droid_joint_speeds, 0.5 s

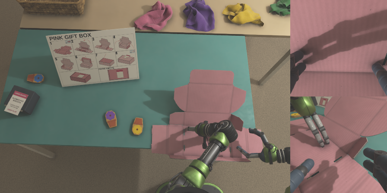R joints 30 -9 77 55 -110 -23, 403 -164 81, 59 70 -41, 79 -60 11, 85, tips 0 -52 145, 12 51 147, -12 51 147. L joints -38 6 72 -38 -92 -50, 453 34 18, 20 -4 -98, 10 99 -2, 117, tips 0 68 145, 12 -68 145, -12 -65 147. Torso joints 774. Base. Camera 131 296 1309, 36 2 -93, 4 -100 0

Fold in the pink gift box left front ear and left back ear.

[-0.16, 0.29, -0.37, 0.01, 0.10, 0.28, 0.32, 0.000, 0.000, 0.000, 0.000, 0.000, 0.000, 0.000, 0.000, 0.000, 0.00, 0.00, 0.00, 0.00, 0.00, 0.00, 0.09, 0.000, 0.000, 0.000, 0.000, 0.000, 0.000, 0.000, 0.000, 0.000, 0.000, 0.000, 0.000, 0.000]
